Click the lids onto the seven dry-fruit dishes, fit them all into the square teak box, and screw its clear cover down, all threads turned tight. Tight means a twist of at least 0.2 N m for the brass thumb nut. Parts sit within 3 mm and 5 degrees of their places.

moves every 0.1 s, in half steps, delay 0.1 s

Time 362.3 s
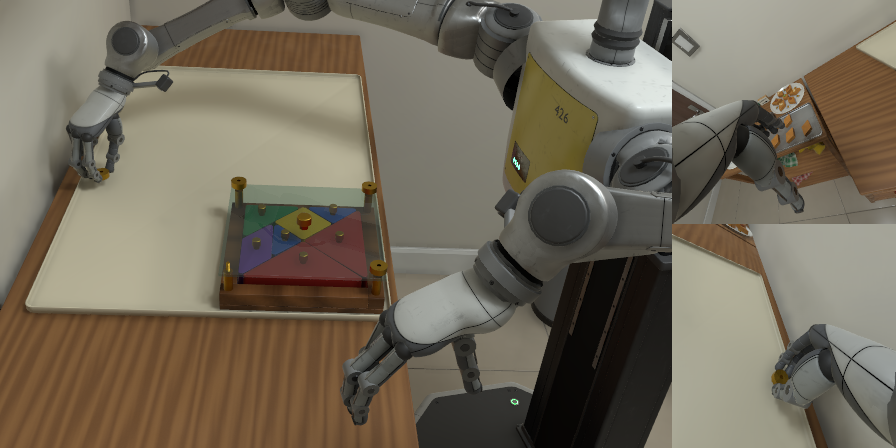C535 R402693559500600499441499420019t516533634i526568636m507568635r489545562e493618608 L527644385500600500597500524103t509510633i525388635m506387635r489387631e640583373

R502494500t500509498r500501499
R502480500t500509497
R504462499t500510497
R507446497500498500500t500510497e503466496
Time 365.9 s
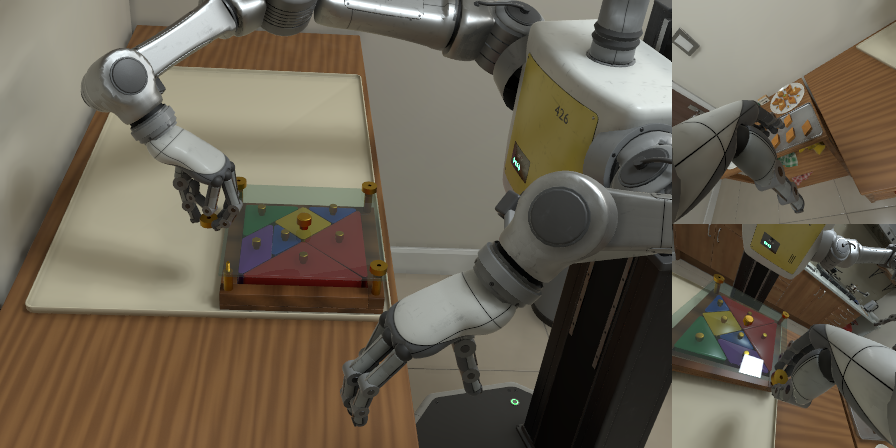C535 R462667486502600499597498477019t516532634i526568635m507568635r489546560e486605556 L527644385500600500597500524103t509510633i525388635m506387635r489387631e640583373

R531514469500472500500t499508498i499495499r500500501
R521516481500482500500t499508498
R511518492500492500500t499508498
R506512499t499507498
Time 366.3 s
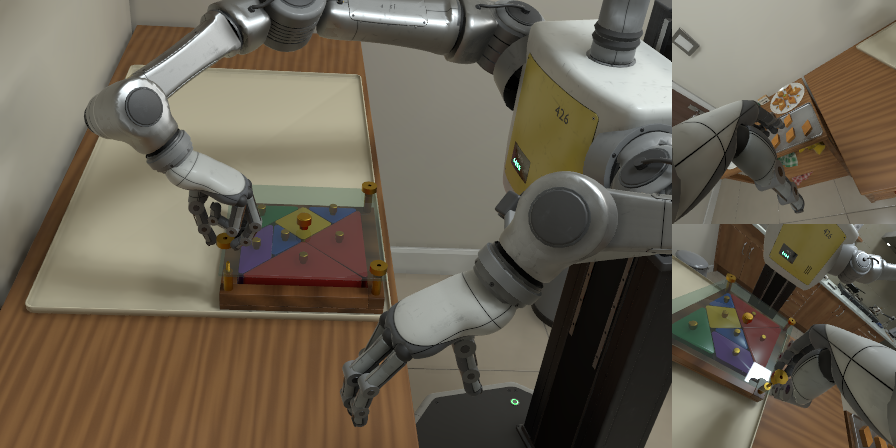C535 R469670479502600500600498498019t516532634i526568636m507568635r489546561e487607546 L527644385500600500597500524103t509510633i525388635m506387635r489387631e639583373

Rt499506498m500498499r500499501
R502498502t499506499i499495499r500499502
Rt499506499m500499499
R502500502t499508498m500498499
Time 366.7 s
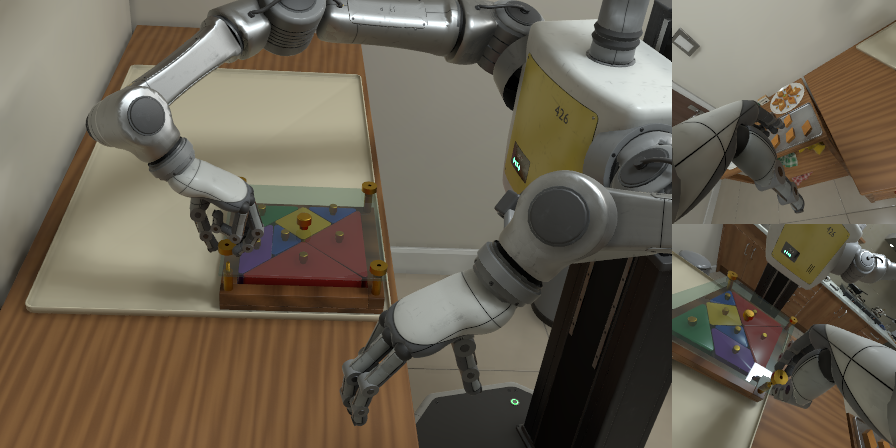C535 R469672478502600500600498499020t515532634i526568636m507568635r489545562e487608545 L527644385500600500597500524103t509510633i525388635m506387635r489387631e639583373

R502506502500498502500t499508498
R504514503t499507498
R504516503500500502500t499506499m500499500
R503514505t499505499i499496499
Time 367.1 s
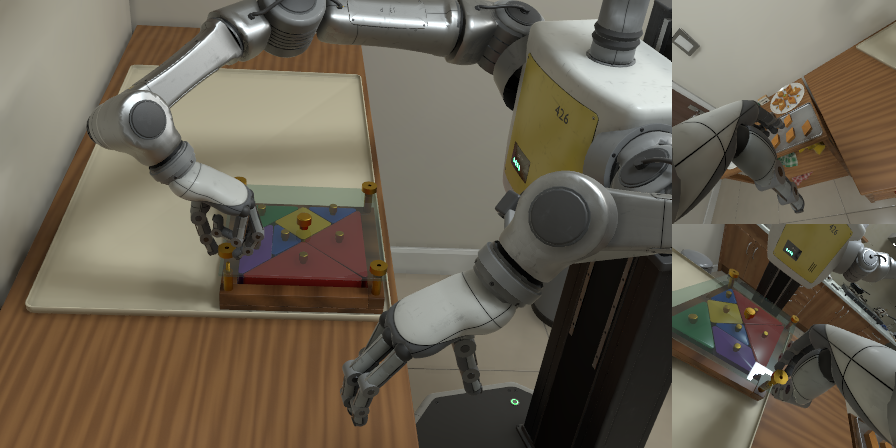C535 R469673478501600500600499500019t516532634i526568636m507568635r489545563e487609545 L527644385500600500597500524103t509510633i525388635m506387635r489387631e640583373

R501510504t499505499r500500501
R502508502t499505499
R502506502t499505499r500499502
R502506502t499504499
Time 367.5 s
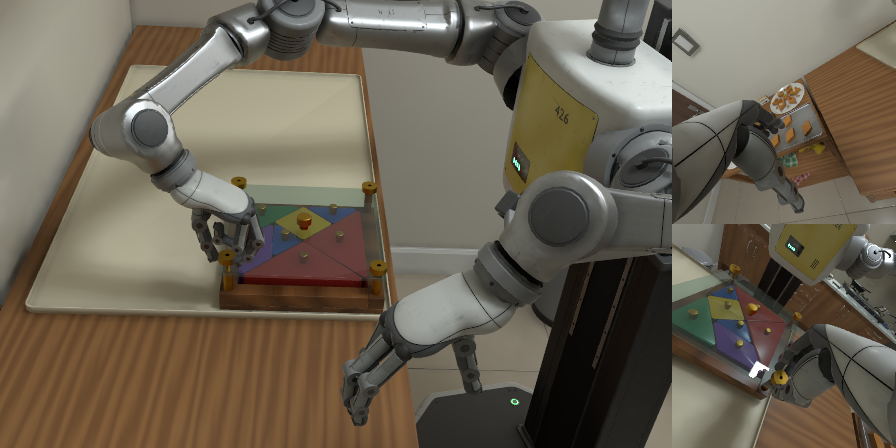C535 R469676478501600500600499500020t515532635i526568636m507568635r489545564e487610545 L527644385500600500597500524103t509510633i525388635m506387635r489387631e640583373

R502506502t499504499i499497499
R502506502t500504499m499499500r500500501
Rt500503499r500500502
Rt500504499
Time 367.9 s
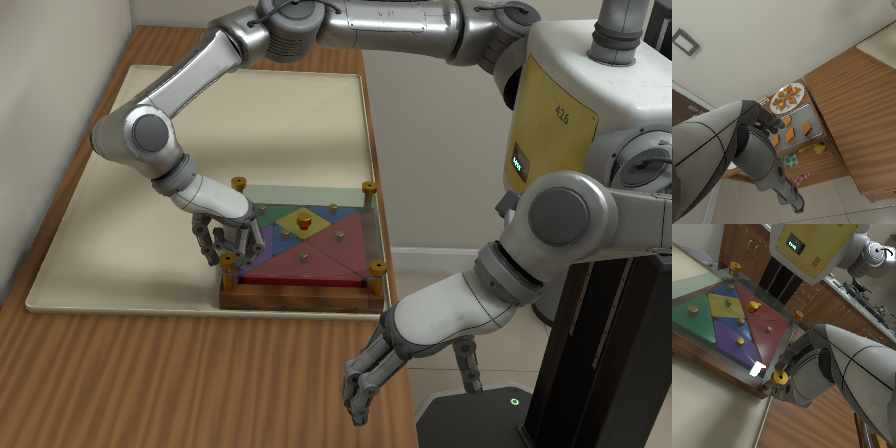C535 R469678478501600500600499500020t515532635i526569636m507568635r489544565e487611545 L527644385500600500597500524103t509510633i525388635m506387635r489387631e639583373

R502500502t500505499i499495499m500498499
Rt500507498i499494498m500497498r500500498
R502500502500504500500t500508498r500500497
R502500502500528500500t500508498
R502500502500554500500t500510497i499493498m500497499r500501497e492490549
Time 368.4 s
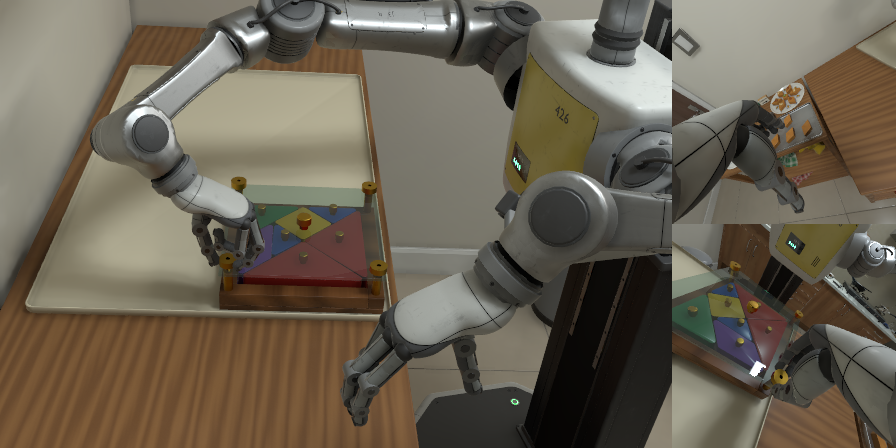C535 R469678478501600500600499499019t516533634i526568636m507568635r489544565e487611545 L527644385500600500597500524103t509510633i525388635m506387635r489387631e639583373

R501500504498580500500t501513497i499492498m500495499
R501500504498598500500t501514496i499491498r500501498
R502500502498606500500t501515496r500501498
R502500502498608500500t500514496
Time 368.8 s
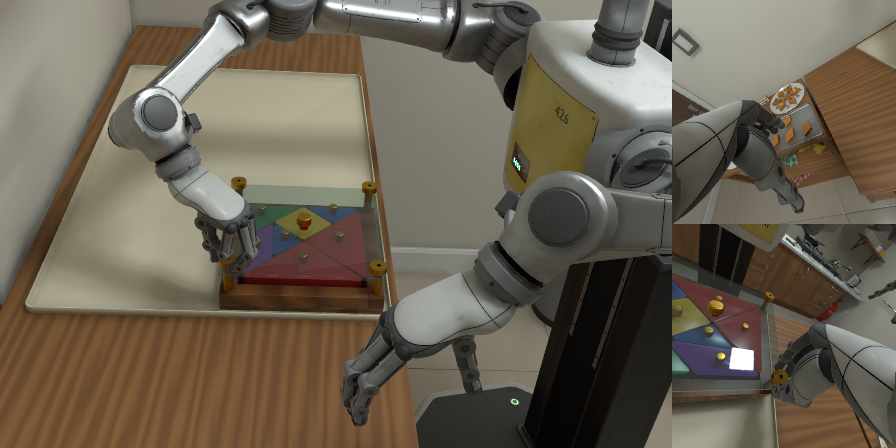C535 R469678478500600500584500446018t516533634i526568636m507567635r489545562e485607561 L527644385500600500597500524103t509510633i525388635m506387635r489387631e639583373

R502500502498608500500t500512497i498493498m500497499
R504500503498604500500t500510497i498494498m500498499
R504500501498588502500t500508498i498495498m500499499
R502500500498568502500t500506499i499497499
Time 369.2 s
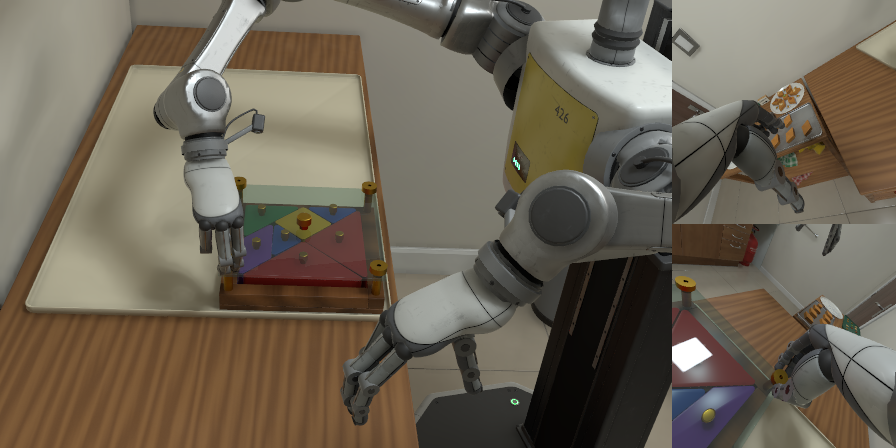C535 R469678479501600500519500402018t516532634i526567636m507567635r489546561e488596577 L527644385500600500597500524103t509510633i525388635m506387635r489387631e640583373

R502498502498538502500t500503499i500499500m500500501
R502498500498512502500t500501500i501501501m500500501
Rt500501500m500501500
R502498502500500500500t500501500i500502500
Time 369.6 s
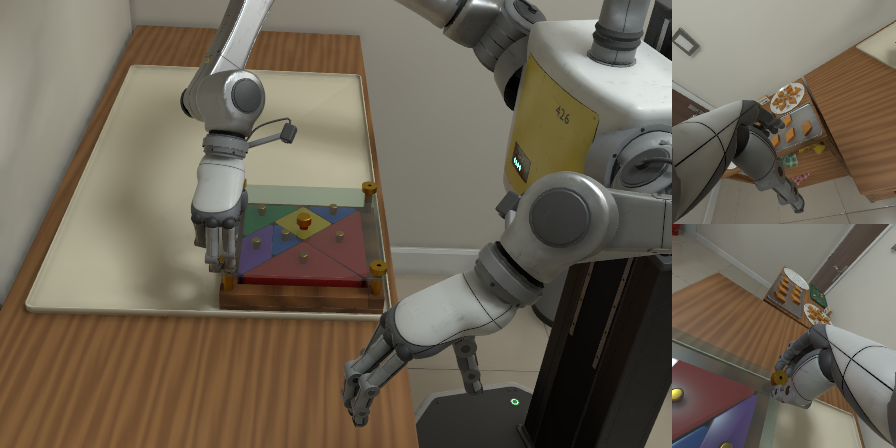C535 R469678478500600499487499401021t515530635i526567636m507567635r489546561e492585576 L527644385500600500597500524103t509510633i525388635m506387635r489387631e639584373

Rt500500499m500502500
Rt500498499i500504499m500504500
Rt499494499i500507499m500507500r500499503
Rt499494500i500507500m500507500r500499506
